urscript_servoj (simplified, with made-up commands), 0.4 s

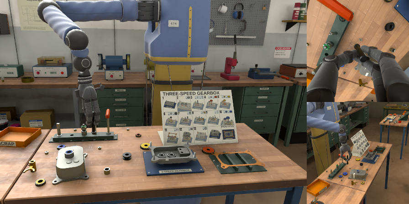R joints 83 68 -101 105 -68 -5 94, 675 -488 141, 5 9 -99, 85 52 9, 0, tips 0 -11 175, 15 17 178, -15 0 175. Torso joints 916. Base. Camera 1659 -272 552, -95 6 -31, 6 100 2
servoj([1.4530, 1.1865, -1.7679, 1.8274, -1.1863, -0.0824, 1.6333])
rq_move(255)
set_thumb([0.000, -0.011, 0.175])
set_index([0.015, 0.017, 0.178])
set_middle([-0.015, 0.000, 0.175])
set_torso([0.916])
set_base([0.000, 0.000, 0.0000])

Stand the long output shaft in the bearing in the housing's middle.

servoj([1.4607, 1.0124, -1.7480, 1.8131, -1.2105, -0.1160, 1.9754])
set_thumb([0.000, 0.004, 0.168])
set_index([0.015, 0.000, 0.172])
set_middle([-0.015, -0.007, 0.171])
set_base([0.000, 0.000, 0.0003])
